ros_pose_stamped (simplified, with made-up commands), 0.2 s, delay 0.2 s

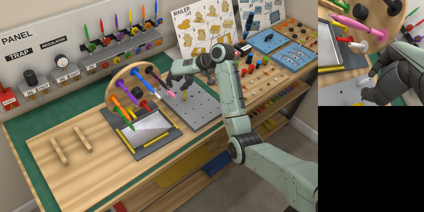R 98 -703 933, 2 -19 -98, 80 -58 13, 16, tips 20 32 149, 20 81 150, 8 52 90, -14 48 79. Base. Camera 517 27 1732, -28 -61 -74, -92 39 3
pose: {position: {x: 0.0983, y: -0.7029, z: 0.9329}, orientation: {x: 0.889, y: 0.446, z: -0.034, w: 0.092}}
gripper: {position: 0.0157}
thumb: {thumb_x: 0.0199, thumb_y: 0.0318, thumb_z: 0.1486}
index: {index_x: 0.0204, index_y: 0.0812, index_z: 0.1501}
middle: {middle_x: 0.0077, middle_y: 0.0520, middle_z: 0.0896}
ring: {ring_x: -0.0137, ring_y: 0.0481, ring_z: 0.0794}
base: {forward: 0.0000, left: 0.0000, turn_left: 0.000}

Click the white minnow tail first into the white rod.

pose: {position: {x: 0.1156, y: -0.7407, z: 0.9153}, orientation: {x: 0.908, y: 0.417, z: 0.011, w: 0.032}}
gripper: {position: 0.0156}
thumb: {thumb_x: 0.0206, thumb_y: 0.0321, thumb_z: 0.1488}
index: {index_x: 0.0201, index_y: 0.0808, index_z: 0.1501}
middle: {middle_x: 0.0075, middle_y: 0.0524, middle_z: 0.0892}
ring: {ring_x: -0.0137, ring_y: 0.0481, ring_z: 0.0795}
base: {forward: 0.0001, left: 0.0000, turn_left: 0.000}
